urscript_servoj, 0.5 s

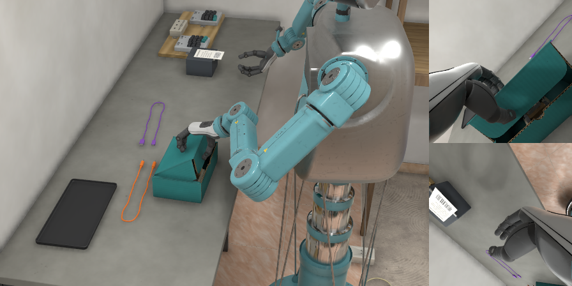R joints 49 94 -114 79 -120 -37 28, 323 -637 942, 100 9 0, 0 0 -100, 26, tips 15 26 124, 21 67 125, 4 67 125. L joints 47 24 -82 114 -4 -78 74, 433 6 947, 27 -7 -96, -93 24 -27, 53, tips 15 -12 124, 21 -81 126, 4 -80 125. Torso joints 405. Base. Camera 235 1611 2026, 7 -84 -54, -100 -9 1
servoj([0.8489, 1.6443, -1.9905, 1.3872, -2.0912, -0.6412, 0.4862]) # right
rq_move(186) # right
set_thumb([0.015, 0.026, 0.124]) # right
set_index([0.021, 0.067, 0.125]) # right
set_middle([0.004, 0.067, 0.125]) # right
servoj([0.8255, 0.4105, -1.4328, 1.9879, -0.0620, -1.3631, 1.2853]) # left
rq_move(115) # left
set_thumb([0.015, -0.012, 0.124]) # left
set_index([0.021, -0.081, 0.126]) # left
set_middle([0.004, -0.080, 0.125]) # left
set_torso([0.405])
set_base([0.000, 0.000, 0.0000])

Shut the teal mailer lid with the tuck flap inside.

servoj([0.8489, 1.6453, -1.9899, 1.3884, -2.0922, -0.6403, 0.4869]) # right
rq_move(187) # right
servoj([0.7590, 0.4341, -1.4798, 1.9800, -0.2657, -1.2969, 1.3572]) # left
rq_move(159) # left
set_thumb([0.015, -0.020, 0.123]) # left
set_index([0.021, -0.075, 0.125]) # left
set_middle([0.004, -0.077, 0.125]) # left
set_base([0.000, 0.000, -0.0002])
